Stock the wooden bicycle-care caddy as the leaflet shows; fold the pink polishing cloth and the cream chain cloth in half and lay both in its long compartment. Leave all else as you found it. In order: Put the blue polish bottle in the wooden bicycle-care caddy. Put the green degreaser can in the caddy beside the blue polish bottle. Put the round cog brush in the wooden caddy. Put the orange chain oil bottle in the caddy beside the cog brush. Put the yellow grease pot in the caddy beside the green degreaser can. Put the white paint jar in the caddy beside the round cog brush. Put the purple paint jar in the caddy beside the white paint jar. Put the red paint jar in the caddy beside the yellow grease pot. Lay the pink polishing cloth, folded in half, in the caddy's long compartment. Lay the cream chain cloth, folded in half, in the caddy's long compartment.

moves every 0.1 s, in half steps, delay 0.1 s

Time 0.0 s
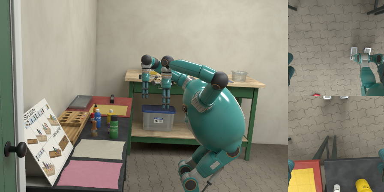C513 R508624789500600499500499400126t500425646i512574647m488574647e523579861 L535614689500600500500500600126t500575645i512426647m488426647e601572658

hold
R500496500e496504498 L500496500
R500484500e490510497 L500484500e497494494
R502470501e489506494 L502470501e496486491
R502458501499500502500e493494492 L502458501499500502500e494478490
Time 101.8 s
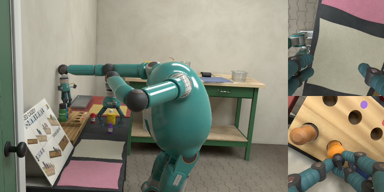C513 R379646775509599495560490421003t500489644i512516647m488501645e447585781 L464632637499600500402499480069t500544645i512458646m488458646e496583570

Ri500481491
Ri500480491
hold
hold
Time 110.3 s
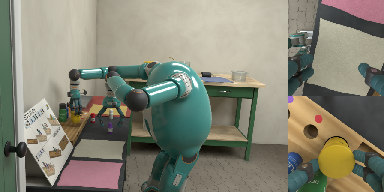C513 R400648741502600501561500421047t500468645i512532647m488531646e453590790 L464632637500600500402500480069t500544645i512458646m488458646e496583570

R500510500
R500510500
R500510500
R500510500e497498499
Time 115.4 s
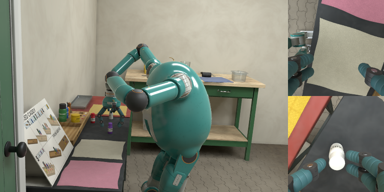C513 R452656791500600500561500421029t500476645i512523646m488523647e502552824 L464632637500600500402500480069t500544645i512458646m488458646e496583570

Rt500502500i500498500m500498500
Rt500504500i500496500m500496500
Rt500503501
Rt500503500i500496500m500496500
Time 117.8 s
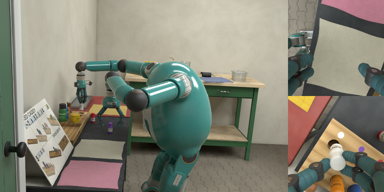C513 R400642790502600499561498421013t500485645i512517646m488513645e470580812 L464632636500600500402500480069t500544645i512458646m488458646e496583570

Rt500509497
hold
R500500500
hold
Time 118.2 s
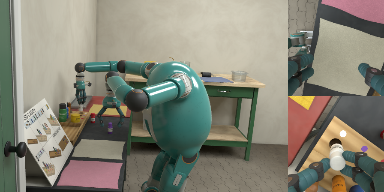C513 R399644790502600499561499421014t500484645i512517646m488513645e469581811 L464632637500600500402500480069t500544645i512458646m488458646e496583570

R501504502
R502508503
R503510505501502497500
R503510505
R501512502
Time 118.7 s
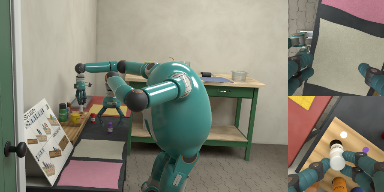C513 R400645791503600500560498420014t500484645i512517646m488513645e469582811 L464632637500600500402500480069t500544645i512458646m488458646e496583570

R500512500
R500512500
R500512500
R500512500
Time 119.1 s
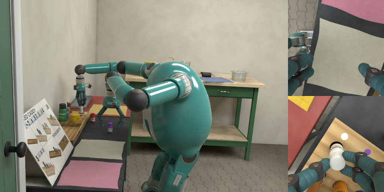C513 R400648791503600500560498420014t500484645i512517646m488513645e469583811 L464632637500600500402500480069t500544645i512458646m488458646e496583570

R500510500
R500510500t500510496m500496499
R500512500
R500512500
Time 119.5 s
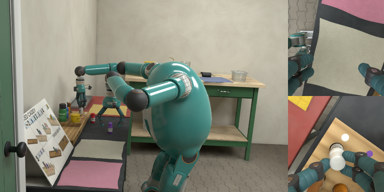C513 R400650791503600500560498420014t500484645i512517646m488513645e469584811 L464632637500600500402500480069t500544645i512458646m488458646e496583570

R500510500
R500510500
R500512500
R500512500
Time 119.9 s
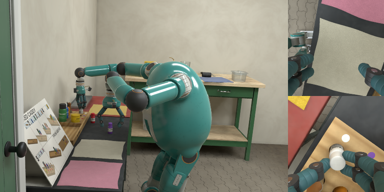C513 R400653791503600500560498420014t500485645i512517646m488513646e469585811 L464632637500600500402500480069t500544645i512458646m488458646e496583570

R500512500
R500512500t500510496m500495498
R500500500t500512495i500487495m500493497
Rt500512495i500486495
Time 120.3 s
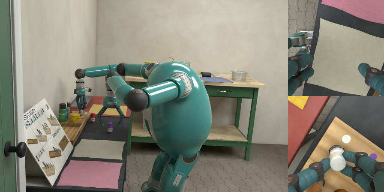C513 R400654791502600500560498420013t500485645i512518646m488513646e469586811 L465632636499600500402499480069t500544645i512458646m488458646e496583570

hold
hold
hold
hold
Rt500509497i500490497m500495499
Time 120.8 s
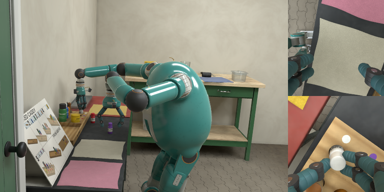C513 R400654791503600500560498420013t500485645i512518646m488513645e469586811 L464632637500600500402500480069t500544645i512458646m488458646e496583570

Rt500503499i500497499m500499499
Rt500499500i500501500m500501500
Rt500498500i500502500m500502500
Rt500497500i500503500m500503500
Rt500495500i500504500m500505500
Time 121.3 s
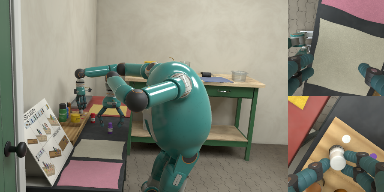C513 R400654791503600500560498420018t500483645i512520647m488515646e469586811 L464632637500600500402500480069t500544645i512458646m488458646e496583570

Rt500494500i500504500m500507500
Ri500502500
Ri500499500m500504501
Ri500499500
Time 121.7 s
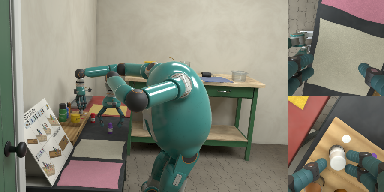C513 R400654791503600500560498420029t500477645i512523647m488522646e469586811 L464632637500600500402500480069t500544645i512458646m488458646e496583570

R500494500
R500468500
R504442495t500494500i500505500m500505500
R519426477
R537430453i500505500
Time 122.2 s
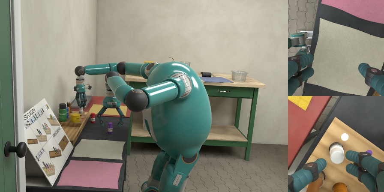C513 R401646790502600500560498420034t500474645i512525647m488525647e470581812 L464632637499600500402499480069t500544645i512458646m488458646e496583570

R553458432m500502500
R564492419501498502500i500501500
R567508412
R567510412500500500500
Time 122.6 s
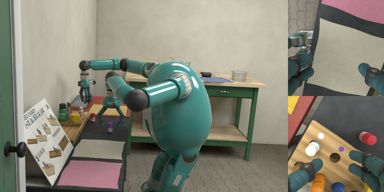C513 R411638777502600500561499421040t500471645i512528647m488528647e473578815 L464632637500600500402500480069t500544645i512458646m488458646e496583570

R567512412e492502493
R567512412
R567512412500500500500
R569512411
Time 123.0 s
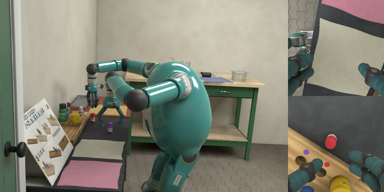C513 R425640757501600500561500421040t500471645i512528647m488528647e472579814 L464632637500600500402500480069t500544645i512458646m488458646e496583570

R567512412498500501500
R567512412498500501500
R567512412
R567510412500500500500
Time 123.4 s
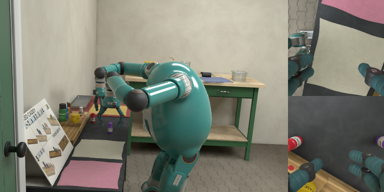C513 R442643736500600500561500421040t500471645i512528647m488528647e463587805 L464632637500600500402500480069t500544645i512458646m488458646e496583570

R564510412
R559514419500500500500
R542520445
R524524470
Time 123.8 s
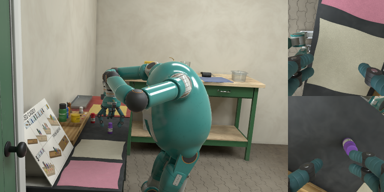C513 R454646719500600500561500421040t500471645i512528647m488528647e455594793 L464632637500600500402500480069t500544645i512458646m488458646e496583570

R509516488
hold
hold
R500502500i500499500m500499500
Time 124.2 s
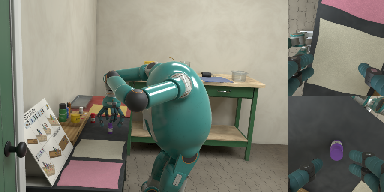C513 R457649715500600500561500421040t500471645i512528647m488528647e454597789 L464632637499600500402499480069t500544645i512458646m488458646e496583570

R501516502t500504500i500495500m500495500
R502530503
R501534502t500504500i500495500m500495500
R500530500t500504500i500496500m500496500
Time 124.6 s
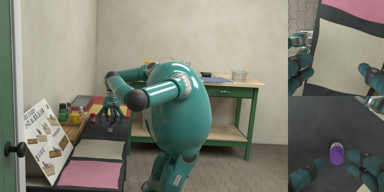C513 R458653716500600500561500421033t500474645i512524647m488524647e454599790 L464632637500600500402500480069t500544645i512458646m488458646e496583570

R502518499t500501500i500499500m500499500
R500506500498500501500t500506499i500495499m500495499
R500500500t500501500i500498500m500498500
Rt500506499i500495499m500495499
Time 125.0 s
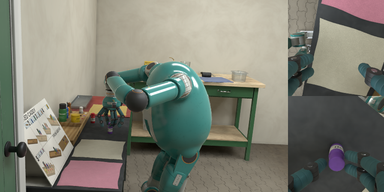C513 R458656716500600500561500421025t500478645i512520646m488520646e455601790 L464632637500600500402500480069t500544645i512458646m488458646e496583570

Rt500503501i500496501m500496501
Rt500503501
Rt500498501i500501500m500496500
Rt500503499i500497499m500498499
Rt500507497i500494498m500496498
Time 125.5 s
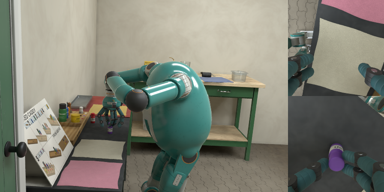C513 R458656716500600499561500421019t500481646i512517647m488515647e456601790 L464632637500600500402500480069t500544645i512458646m488458646e496583570

R498496501
R496476505i500494498m500496498
R488454511t500507497i500493497m500495498
R468452532t500509497i500491497m500494498
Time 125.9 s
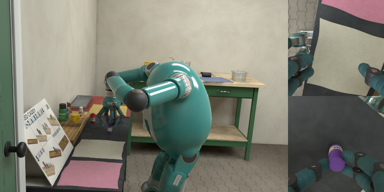C513 R457654716500600499561500421015t500483645i512516647m488514646e455600790 L464632637500600500402500480069t500544645i512458646m488458646e496583570

R445460557
R433470569t500510496i500490496m500493497
R428476572t500512496i500489496m500492497
R428478572t500512495
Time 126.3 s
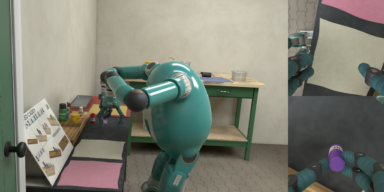C513 R447645727500600499561500421014t500483644i512516646m488513645e460590800 L464632637499600500402500480069t500544645i512458646m488458646e496583570

R428478572500500500500t500513495i500488496m500491497
R428478572499500498500
R428478572
R428478572
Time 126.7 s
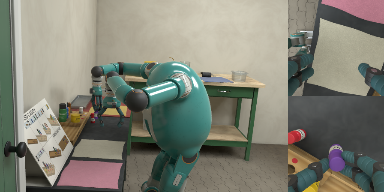C513 R431641742501600499561499421014t500483644i512516646m488512645e466583808 L464632637499600500402500480069t500544645i512458646m488458646e496583570

R429478569
R427478570
R427478570500500500500
R430482571i500487495
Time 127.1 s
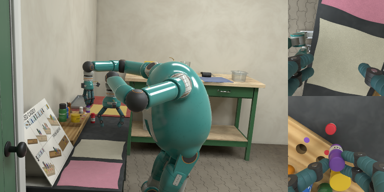C513 R413635760501600499561499421014t500483644i512516646m488512645e468580810 L464632637499600500402500480069t500544645i512458646m488458646e496583570

R432492567
R448516551
R465540532500500500500e493510492
R483548515
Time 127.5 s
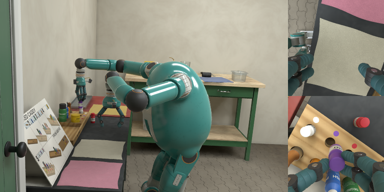C513 R401636773501600499561498421014t500483644i512516646m488512645e465581808 L464632637500600500402500480069t500544645i512458646m488458646e496583570

R494540506
R501526502501500502500
hold
hold
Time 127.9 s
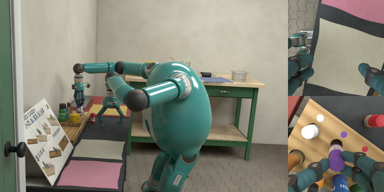C513 R399643774501600499561498421014t500483644i512516646m488512645e465583808 L464632637500600500402500480069t500544645i512458646m488458646e496583570

hold
hold
R502504499
R503510501501500497500
R503512501500500496500
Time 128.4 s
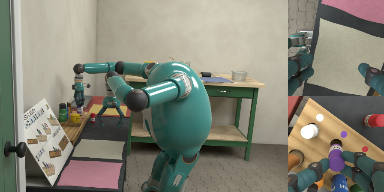C513 R400644774501600499561499421014t500483644i512516646m488512645e465583808 L464632637500600500402500480069t500544645i512458646m488458646e496583570

R503510501500500496500
R502510499
R500512500
R500512500
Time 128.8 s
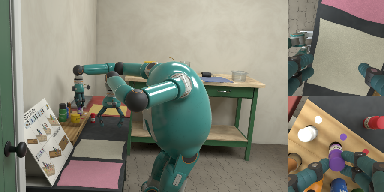C513 R400646774503600499561497421014t500483644i512516646m488512645e465584807 L464632637500600500402500480069t500544645i512458646m488458646e496583570

R500510500
R500510500
R500510500
R500512500
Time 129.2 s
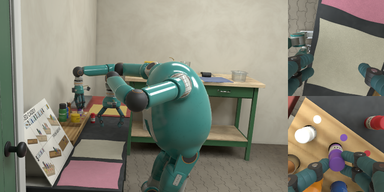C513 R400649774503600499561497421014t500483644i512516646m488512645e465585807 L464632637500600500402500480069t500544645i512458646m488458646e496583570

R500512500
R500512500
R500510500
R500510500
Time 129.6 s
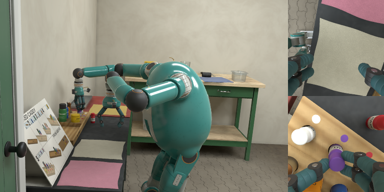C513 R400651774503600499561497421014t500483644i512516646m488512645e465587807 L464632637500600500402500480069t500544645i512458646m488458646e496583570

R500512500
R500512500
R500510500
R499510498
